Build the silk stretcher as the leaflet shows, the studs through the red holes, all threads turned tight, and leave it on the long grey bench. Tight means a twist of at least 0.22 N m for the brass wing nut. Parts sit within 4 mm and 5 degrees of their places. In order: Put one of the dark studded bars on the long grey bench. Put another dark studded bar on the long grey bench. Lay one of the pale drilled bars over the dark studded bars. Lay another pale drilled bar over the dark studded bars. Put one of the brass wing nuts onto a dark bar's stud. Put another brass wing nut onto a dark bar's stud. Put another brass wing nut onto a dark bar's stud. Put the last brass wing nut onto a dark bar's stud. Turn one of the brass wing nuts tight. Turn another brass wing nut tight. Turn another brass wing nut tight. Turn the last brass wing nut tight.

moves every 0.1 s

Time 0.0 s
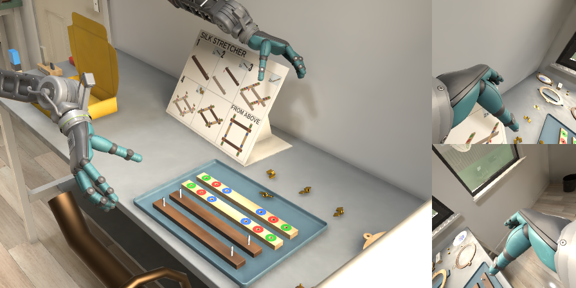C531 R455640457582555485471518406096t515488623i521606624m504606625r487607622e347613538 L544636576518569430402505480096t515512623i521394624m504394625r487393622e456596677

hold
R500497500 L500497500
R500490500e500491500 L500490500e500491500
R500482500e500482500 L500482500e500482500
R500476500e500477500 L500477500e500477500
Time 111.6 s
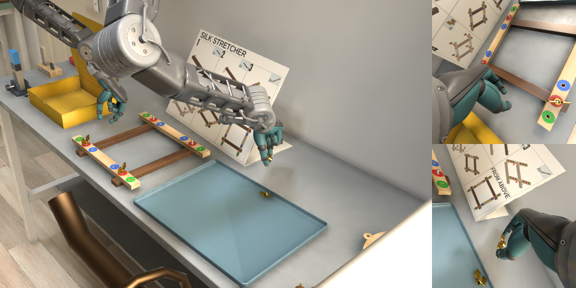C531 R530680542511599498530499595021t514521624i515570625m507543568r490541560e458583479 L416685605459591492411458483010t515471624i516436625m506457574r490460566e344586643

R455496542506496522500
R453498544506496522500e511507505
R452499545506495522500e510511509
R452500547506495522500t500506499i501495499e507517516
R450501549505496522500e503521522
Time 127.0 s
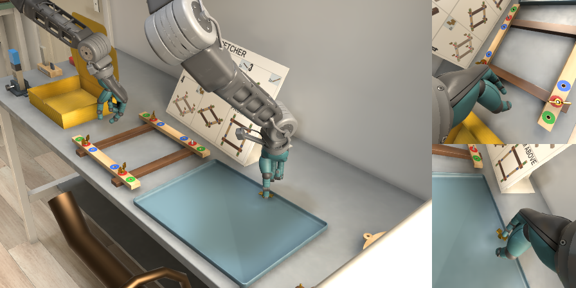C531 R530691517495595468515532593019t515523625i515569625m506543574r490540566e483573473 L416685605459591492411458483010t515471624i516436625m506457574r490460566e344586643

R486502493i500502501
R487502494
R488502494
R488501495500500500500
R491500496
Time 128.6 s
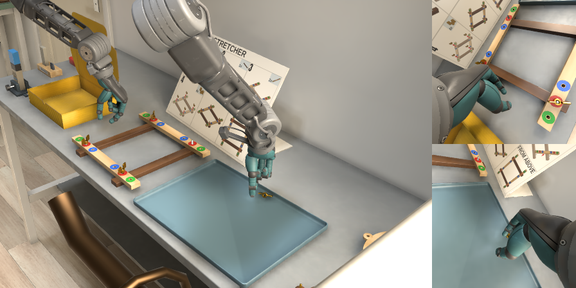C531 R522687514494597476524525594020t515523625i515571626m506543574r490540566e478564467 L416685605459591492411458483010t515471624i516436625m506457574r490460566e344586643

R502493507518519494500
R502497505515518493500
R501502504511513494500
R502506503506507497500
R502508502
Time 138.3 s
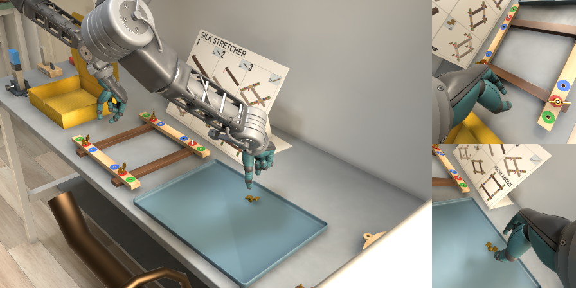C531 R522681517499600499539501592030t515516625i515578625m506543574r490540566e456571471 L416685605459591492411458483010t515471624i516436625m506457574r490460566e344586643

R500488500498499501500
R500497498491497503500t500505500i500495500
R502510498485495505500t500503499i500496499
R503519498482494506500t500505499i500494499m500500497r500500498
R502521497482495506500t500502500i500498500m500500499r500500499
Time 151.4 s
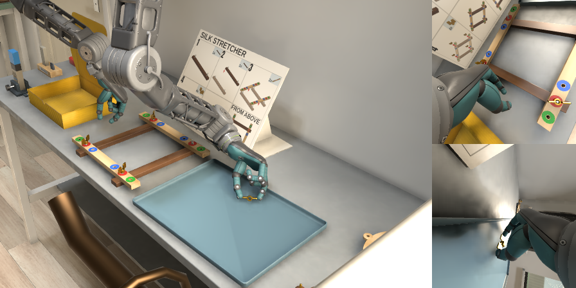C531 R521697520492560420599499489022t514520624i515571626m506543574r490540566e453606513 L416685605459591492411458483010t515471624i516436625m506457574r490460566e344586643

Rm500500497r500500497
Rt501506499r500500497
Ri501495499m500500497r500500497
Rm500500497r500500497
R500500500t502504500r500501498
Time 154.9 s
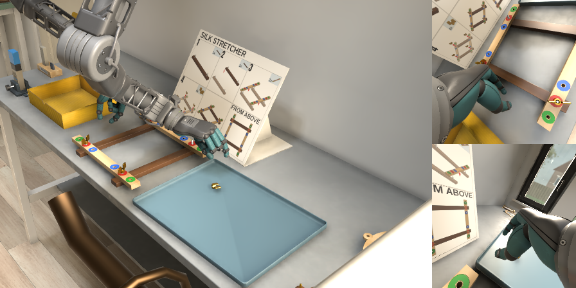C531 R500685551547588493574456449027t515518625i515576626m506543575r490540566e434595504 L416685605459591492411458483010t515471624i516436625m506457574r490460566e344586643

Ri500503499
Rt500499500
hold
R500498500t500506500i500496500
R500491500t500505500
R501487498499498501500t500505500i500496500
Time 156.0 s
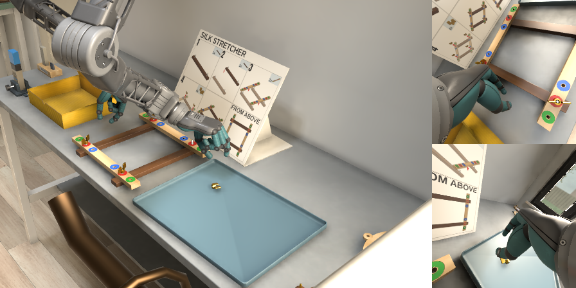C531 R499681545529595490591470473019t515523624i515571625m507543574r490540565e436587492 L416685605459591492411458483010t515471624i516436625m506457574r490460566e344586643

R501503483486480516500i500499500e522486473
R500504483484480515500t500499500
R501504484483480514500
R500504485483481512500
R500504486484483509500
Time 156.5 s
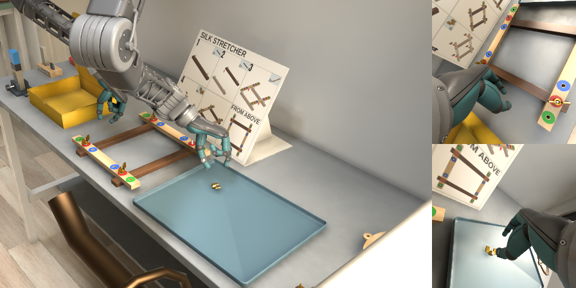C531 R499683536512595471599491511020t515523624i515571626m507543574r490540566e447581480 L416685605459591492411458483010t515471624i516436625m506457574r490460566e344586643

R499506489487487507500
R500508493491491504500
R500510497495495502500
R500509499
hold
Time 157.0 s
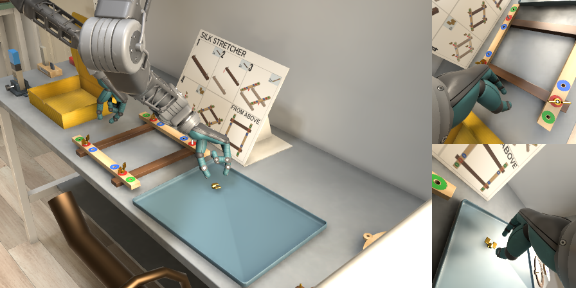C531 R499688532511590459597500526020t515523624i515571626m507543574r490540566e452582480 L416685605459591492411458483010t515471624i516436625m506457574r490460566e344586643

hold
hold
R499505499
R498510499500499500500
R497513499500498500500
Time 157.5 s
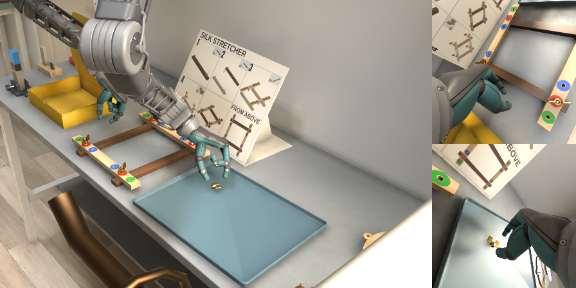C531 R498690532511590459596500526020t515523624i515571626m507543574r490540566e452583481 L416685605459591492411458483010t515471624i516436625m506457574r490460566e344586643

R498514499
R500513500
R500511500
R500507500
hold
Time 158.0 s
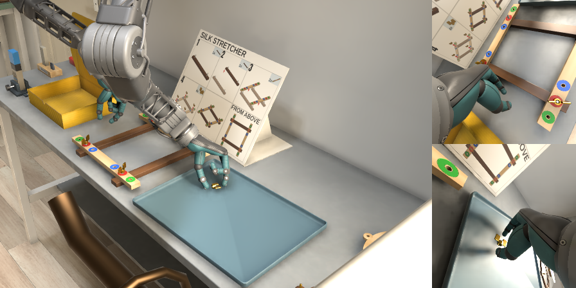C531 R498696532512591459596500528020t515523624i515571626m507543574r490540566e452586483 L416685605459591492411458483010t515471624i516436625m506457574r490460566e344586643

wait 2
Ri500499500
R499501500500499500500t500504500i500495499m500500499r500500499
R499503500501498500500i500495500m499500500r500500501
Rt500504500i500495500r500500501
Rt501503500i500496500
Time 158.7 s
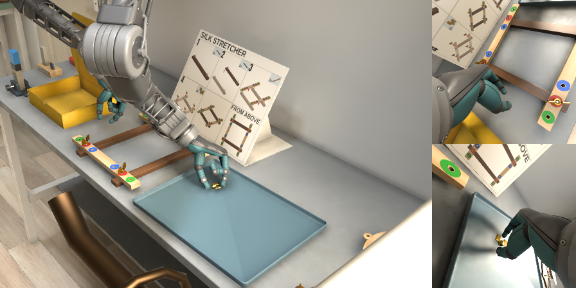C531 R498696532512591460596500529015t514525624i515567625m506543574r490540566e452586483 L416685605459591492411458483010t515471624i516436625m506457574r490460566e344586643

Rt500503500i500495500
Rt500504500i500495500
R500501499i501494500
Rt501504500i501493499
R499501499t500503500i501493499
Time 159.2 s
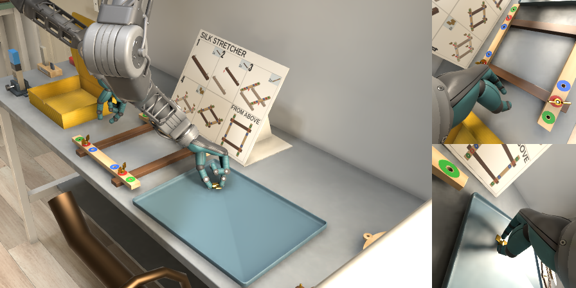C531 R498696532513591460596499529007t515530624i515562626m506543574r490540567e452586483 L416685605459591492411458483010t515471624i516436625m506457574r490460566e344586643

Rt500503501
Rt500502499r500500499
Rt501506498i501492497m501500497r500500497
R499500500
R499500500t501506499i501492498m500500497r500500497
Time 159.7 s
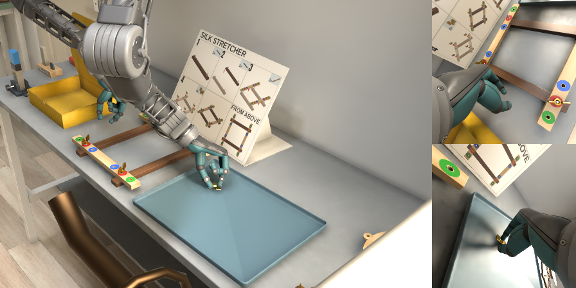C531 R498696532512591460596500529003t515533624i516557625m506543572r490540564e452586483 L416685605459591492411458483010t515471624i516436625m506457574r490460566e344586643

Rt501505499i501494499m500500497r500500497
Rt500503499i501496499m500500497r500500497
Rm500500497r500501498
hold
hold
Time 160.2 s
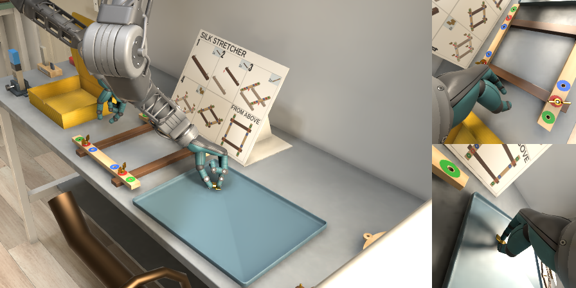C531 R498696532512591460596500529003t515533624i516557625m506543568r490541560e452586483 L416685605459591492411458483010t515471624i516436625m506457574r490460566e344586643

hold
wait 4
R500499500
R500497500
R500494499500498499500
R500493498501494498500
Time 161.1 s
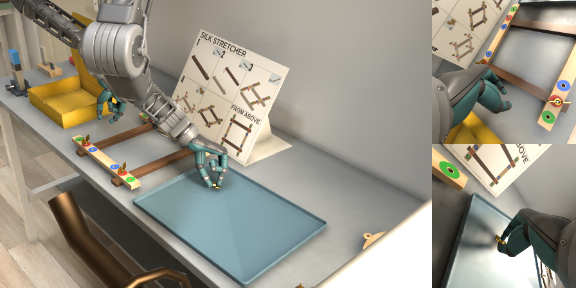C531 R498695532513591460595499530003t515533624i516557625m506543568r490541560e452585482 L416685605459591492411458483010t515471624i516436625m506457574r490460566e344586643

R500495495502485495500
R500498492504476492500
R501500489507468491500
R501501488508463492500
R502501487507462494500
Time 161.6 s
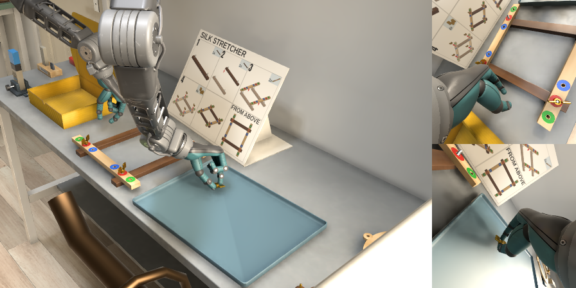C531 R499693529536590477576486564003t515533624i516557625m506543568r490541560e463576473 L416685605459591492411458483010t515471624i516436625m506457574r490460566e344586643

R503501487507462497500i500496499
R505501488505464500500t500504499i501495498m500501500r500500499
R505501488502465501500t500505499i501494498m500501499
R505500489498467503500i501495498
R506500489494468503500t500504499i500496499
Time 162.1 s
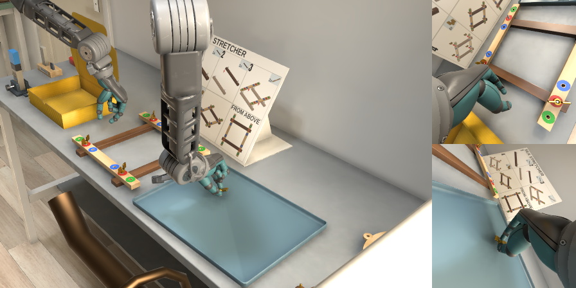C531 R501694524542590512520478595003t515533624i517557625m506544567r490541560e485568471 L416685605459591492411458483010t515471624i516436625m506457574r490460566e344586643

R506500490491469502500i500495499
R505500491489471502500t500505499r500501499
R504500492489475501500i501493498m500500499
R504500494490479499500t499506499m500500498r500501499
R501503497493487499500t499505499r500500499
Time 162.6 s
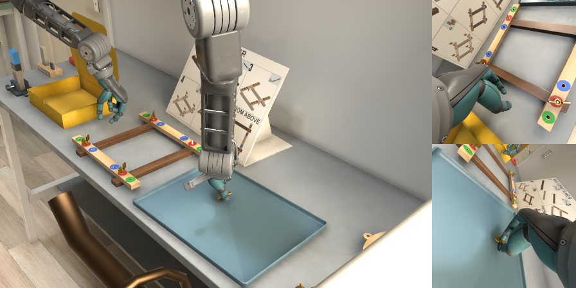C531 R503694518531594515466497594002t515533624i516557626m506544566r490542559e499561472 L416685605459591492411458483010t515471624i516436625m506457574r490460566e344586643

R500504499497494500500t500503500i501496499m500499500
R499503500499498500500i501496499m500500502r500499501
R500501500t500504499m500500502
Rt500505499m500500502r500500502
hold
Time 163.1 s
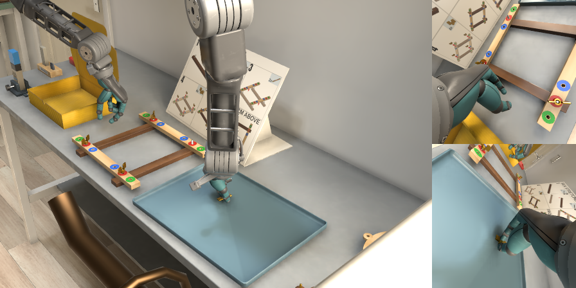C531 R503695518531594513461500592001t514534624i517555625m506544567r490541559e500561473 L416685605459591492411458483010t515471624i516436625m506457574r490460566e344586643

hold
R499502500
Rt501503499i500497499
Rt500501500i500499500
Rt500499500i500501500
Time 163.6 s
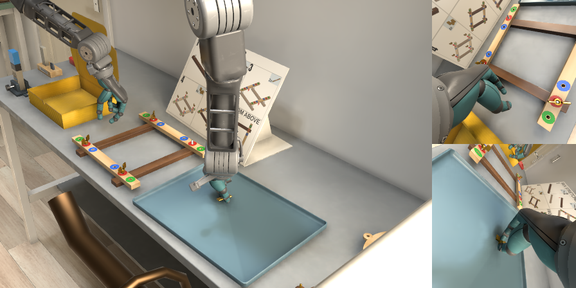C531 R503696518531594514461500592001t514534624i516555625m506544568r490542560e500562473 L416685605459591492411458483010t515471624i516436625m506457574r490460566e344586643

Rt500497500i500504500
Rt500495500i499506500
R500500500t501492500i499513500m500500502r500499503
Rt501495500i499514500m500499504r500499504
R501500500i499508500r500499504
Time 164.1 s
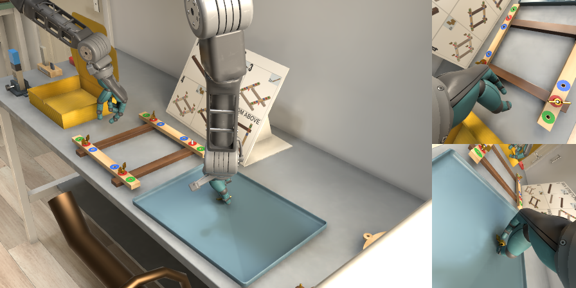C531 R503696518531594513461500592014t515526625i516567625m506544570r490541563e500562473 L416685605459591492411458483010t515471624i516436625m506457574r490460566e344586643

R501501500i499501501m500499503r500499503
Rm500500502
Ri500498500
Rt500501500m500501502
hold
R500499500t500495500i500505500
R500492500t500489500i500511500
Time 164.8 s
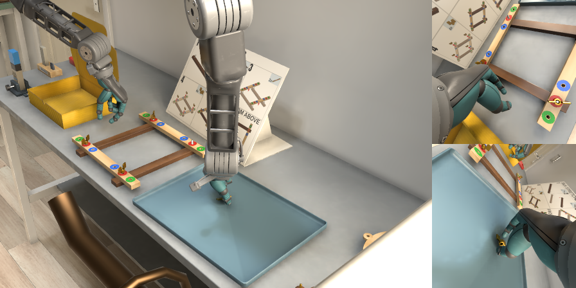C531 R503696518531594513461500592015t515526625i515568625m507543574r490540566e500562473 L416685605459591492411458483010t515471624i516436625m506457574r490460566e344586643

R500485500501502499500
R499485501502509496500
R498489503503517493500i500501500
R497492504503524490500
R498493504502530488500
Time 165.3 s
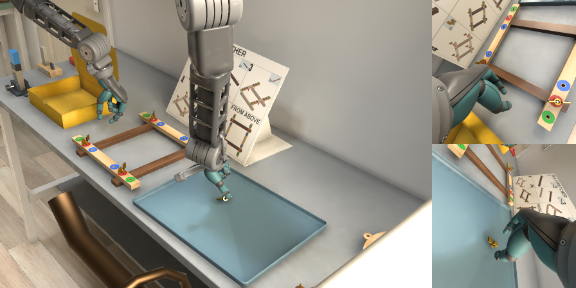C531 R503689519542590509482499598031t515515625i515578625m507544574r490540566e494558469 L416685605458591492411458483010t515471624i516436625m506457574r490460566e344586643

R498493503501533486500
R499493503499534485500e449514495
R500493504497534485500e447519501
R500493506495534486500
R499493506494534487500
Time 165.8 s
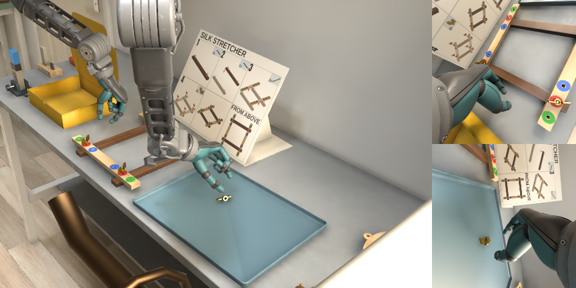C531 R504685519558577474542499591031t515515625i515578625m507544574r490540566e467567468 L416685605458591492411458483010t515471624i516436625m506457574r490460566e344586643

R501493506492534487500
R502493506491534488500
R502493506490533490500
R502496505491527492500
R502500504493520495500
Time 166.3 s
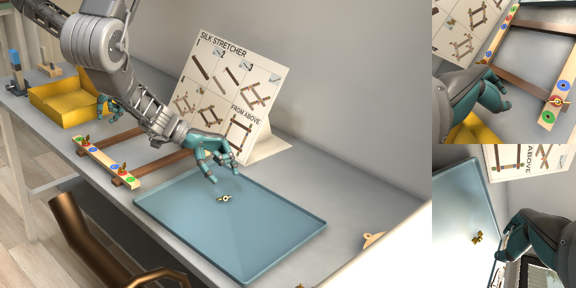C531 R504681520543558431585499552031t515515625i515578625m507544574r490540566e442583484 L416685605458591492411458483010t515471624i516436625m506457574r490460566e344586643

R502505503495512497500
R501508502498505499500
R501506501
hold
R500501500
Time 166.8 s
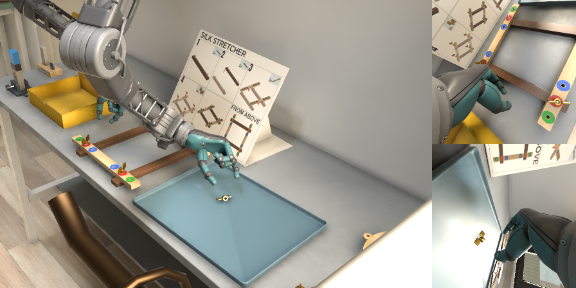C531 R504683521537554425590498543031t515515625i515578625m507544574r490540566e439588491 L416685605459591492411458483010t515471624i516436625m506457574r490460566e344586643

hold
R500501500t500501500i500499500
R500506500
R499513499
R498518499e506509508
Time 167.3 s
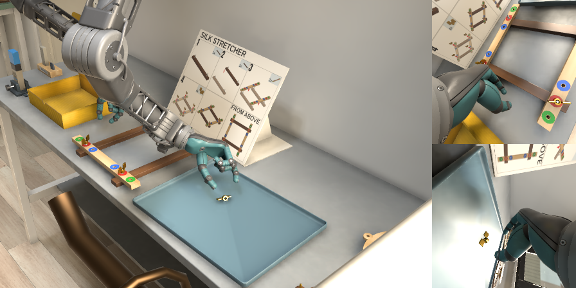C531 R504687520537554425590498543029t515516625i515577626m507544574r490540566e440590492 L416685605459591492411458483010t515471624i516436625m506457574r490460566e344586643

R498521499e507510510
R500520500e506511511
R500517501500501501500e504509510
R500511500
hold
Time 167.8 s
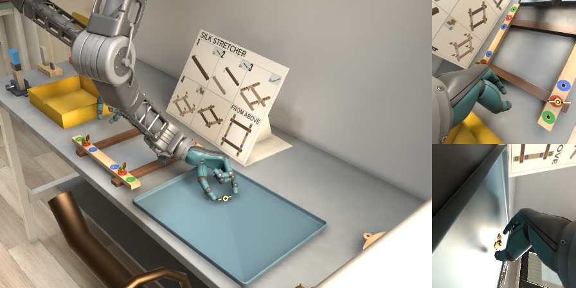C531 R503695520536554424591499542029t515516625i515577626m507544574r490540566e443594497 L416685605459591492411458483010t515471624i516436625m506457574r490460566e344586643

hold
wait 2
R499502500501499499500
R498504500501498499500
R499504500t500505499i500495499m500500499r500500499
R500503500500499500500t500504500i500496500m499500500r500500501
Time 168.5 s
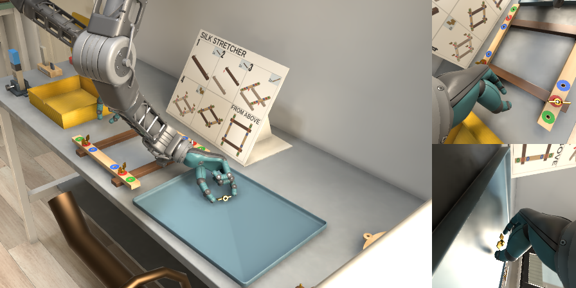C531 R503697520538555425590498544028t515517624i515576625m507544574r490540565e443595497 L416685605459591492411458483010t515471624i516436625m506457574r490460566e344586643

R500502500t500505500i500495500r500500501
Ri500496500
Rt501504500i500495500
Rt501501500i499500500
R501501500t501504499i500497499m501500499r500500499
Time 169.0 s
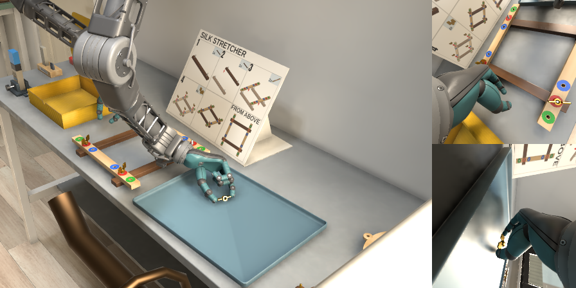C531 R503697520538555425590498544022t514521624i515572626m506543574r490540566e443595497 L416685605459591492411458483010t515471624i516436625m506457574r490460566e344586643

Rm501500497r500500497
Rt502505499i501495499
R500500500m500500497r500500497
Rm500500497r500501498
Rr500501498
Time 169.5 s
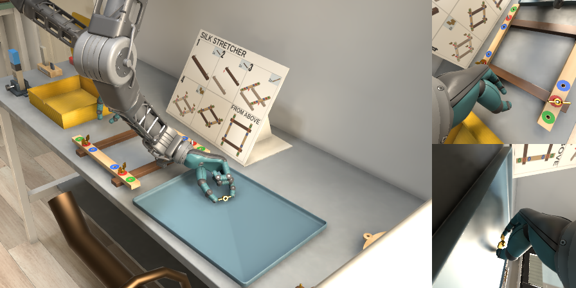C531 R503697520538555425590498544021t514521624i515571625m507543570r490540563e443595497 L416685605459591492411458483010t515471624i516436625m506457574r490460566e344586643

R500501500t502504500
hold
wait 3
R500499500
R500496500
R500489500i500497500m500500499r500500499
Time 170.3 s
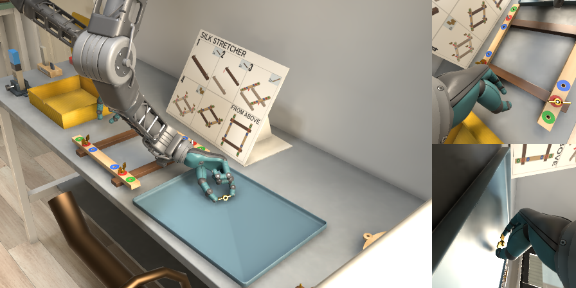C531 R503696520538555426590498544021t515521624i515571625m507543569r490541561e443595497 L416685605459591492411458483010t515471624i516436625m506457574r490460566e344586643

R499482501502501500500
R498482506507502501500t500504499
R496486513513504502500t500504499i500495499
R494489520520508502500
R491491525526511502500
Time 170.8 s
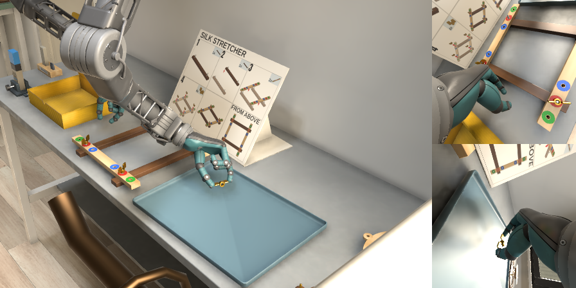C531 R501689527530572437593491534021t515521624i515571625m507543568r490541560e439589492 L416685605459591492411458483010t515471624i516436625m506457574r490460566e344586643

R489493527529512500500
R489494527530514498500
R489494527530516497500
R489494527529517496500t499505500
R489495527529518495500
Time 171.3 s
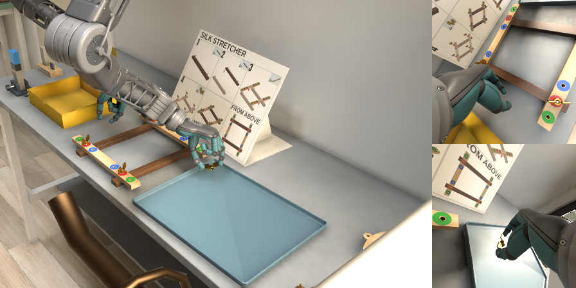C531 R495686543522595477597477498021t515521624i515571625m507543568r490541560e432586492 L416685605459591492411458483010t515471624i516436625m506457574r490460566e344586643

R489496527529519494500e489500509
R488496527528519494500e489501510
R488496527528519494500e489502512
R487497528529518494500e491503511
R487497528529518494500e502506506
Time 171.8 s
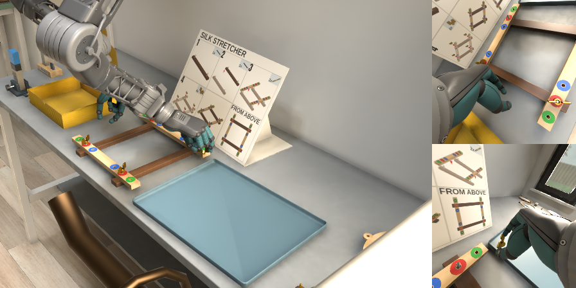C531 R488684560532593519586480453021t514522625i515571625m507543568r490541560e427586498 L416685605459591492411458483010t515471624i516436625m506457574r490460566e344586643

R487497527529517493500e505508506
R487498527529516491500e504509510
R486498528529514490500e509514512
R487499528528512489500e511516515
R490501522522509489500e512517516
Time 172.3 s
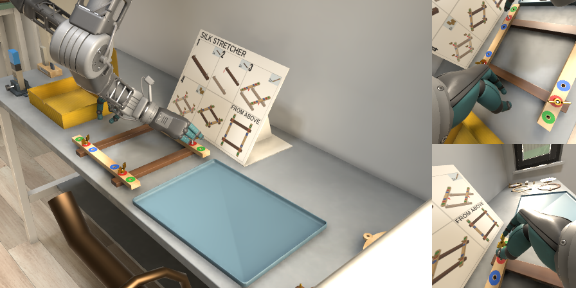C531 R483682574553570548569496428021t514522625i515571625m507543568r490541560e431593503 L416685605459591492411458483010t515471624i516436625m506457574r490460566e344586643

R492503517516507491500e513516516
R496506510509504495500e510512512
R499507504
R500506500501500500500
hold
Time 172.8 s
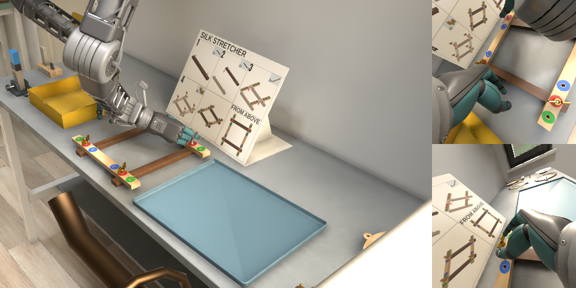C531 R481685579562557554564502424021t514522625i515571625m507543568r490541560e435598509 L416685605459591492411458483010t515471624i516436625m506457574r490460566e344586643

hold
hold
R497501499501500498500
R495502498502500496500
R495503498503500496500
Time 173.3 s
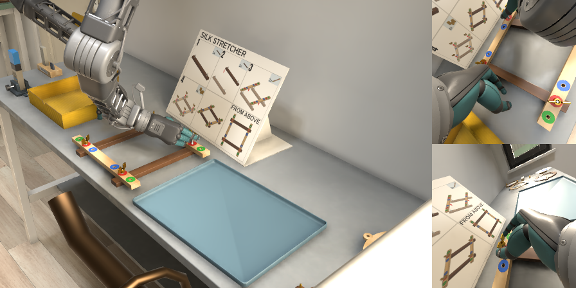C531 R480685579564554555565501424021t514522625i515571625m507543568r490541560e435598510 L416685605459591492411458483010t515471624i516436625m506457574r490460566e344586643

R496503499502500497500
R498503499
hold
hold
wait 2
R501501500
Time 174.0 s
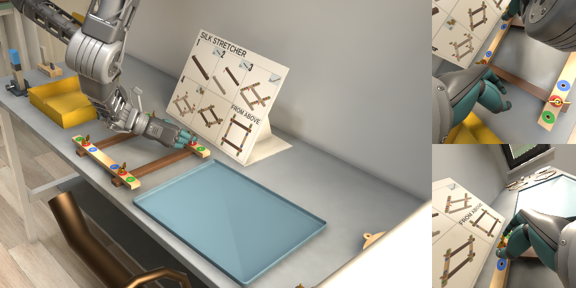C531 R479686578565552556565501424021t514522625i515571625m507543568r490541560e435599511 L416685605459591492411458483010t515471624i516436625m506457574r490460566e344586643

R501502499
R501504500
R500504500
R500503500
hold
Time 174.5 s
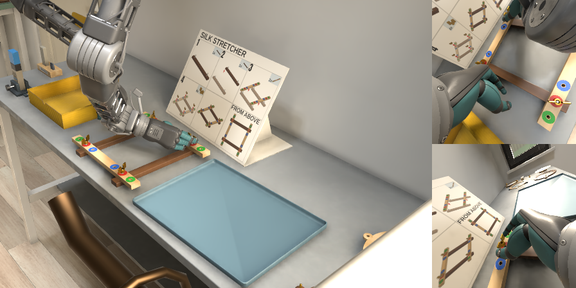C531 R479688578565552556565501424021t514522625i515571625m507543568r490541560e436600512 L416685605459591492411458483010t515471624i516436625m506457574r490460566e344586643

R500500500
hold
R500499500
R500496500
R500494500
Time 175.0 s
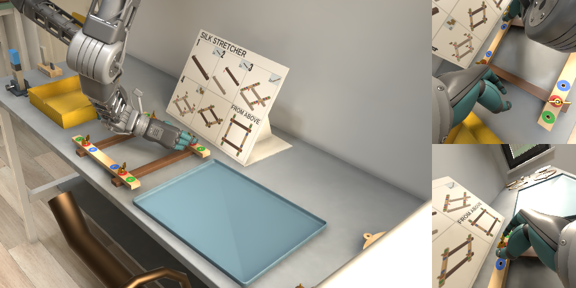C531 R480687578565552556565501424021t514522625i515571625m507543568r490541560e435599512 L416685605459591492411458483010t515471624i516436625m506457574r490460566e344586643

R500495500
hold
hold
hold
R499501500
R499502500
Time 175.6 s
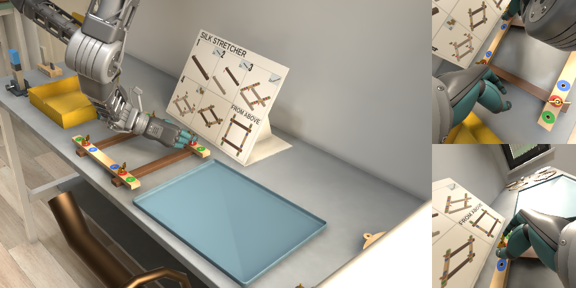C531 R479686578565552556565501424021t514522625i515571625m507543568r490541560e435599511 L416685605459591492411458483010t515471624i516436625m506457574r490460566e344586643

R499503500
R500504500
R500503500
hold
hold
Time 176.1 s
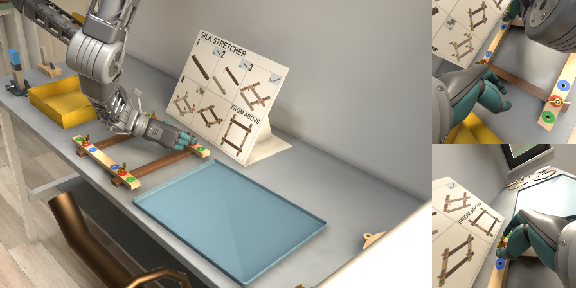C531 R479687578565552556565501424021t514522625i515571625m507543568r490541560e435599512 L416685605459591492411458483010t515471624i516436625m506457574r490460566e344586643

R500498500
R500496500
hold
hold
hold
hold
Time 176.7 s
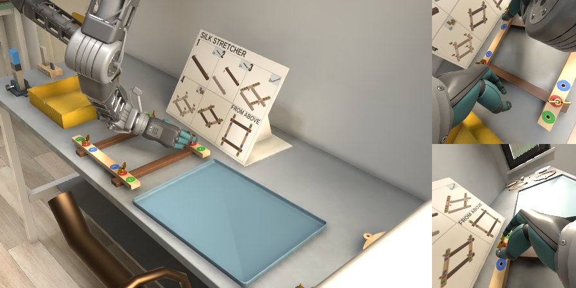C531 R479686578565552556565501424021t514522625i515571625m507543568r490541560e435599511 L416685605459591492411458483010t515471624i516436625m506457574r490460566e344586643

R501501500500500501500
R501503500
R501504500
hold
hold
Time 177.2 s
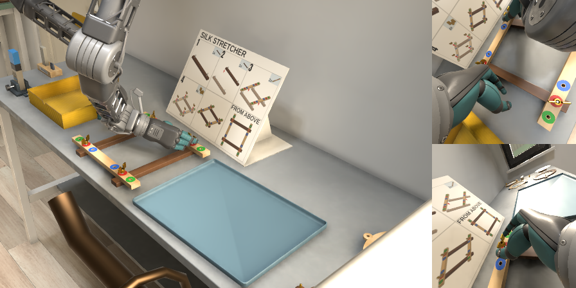C531 R480687578565552556565501424021t514522625i515571625m507543568r490541560e435599512 L416685605459591492411458483010t515471624i516436625m506457574r490460566e344586643

hold
R499502500
R499503500t500504499i501497500
R500502500t500501500i500499500
R500501500t500499500i500501500
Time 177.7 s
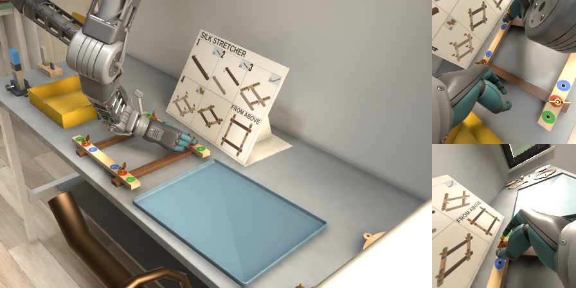C531 R479688578565552556565501424021t514521625i515572625m507543568r490541560e435600512 L416685605459591492411458483010t515471624i516436625m506457574r490460566e344586643

Rt500496500i500503500
Rt500495500i500505500
Rt501495500m500500503r500500503
Rt501497500m500500505r500499504
Rt501499500r500499504
